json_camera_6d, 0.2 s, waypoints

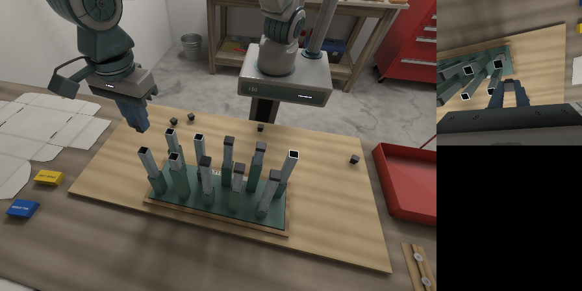R -169 -49 436, 0 63 78, -94 -27 22, 20. Base. Camera 559, -1 -63 -77
{"arm": {"position": [-0.169, -0.049, 0.436], "rotation": [-0.353, 0.731, -0.584, -0.935, -0.273, 0.225], "gripper": 0.020}, "base": [0.000, 0.000, 0.000]}

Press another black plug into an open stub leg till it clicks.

{"arm": {"position": [-0.163, -0.021, 0.417], "rotation": [-0.262, 0.750, -0.608, -0.965, -0.198, 0.171], "gripper": 0.000}, "base": [0.000, 0.000, 0.000]}
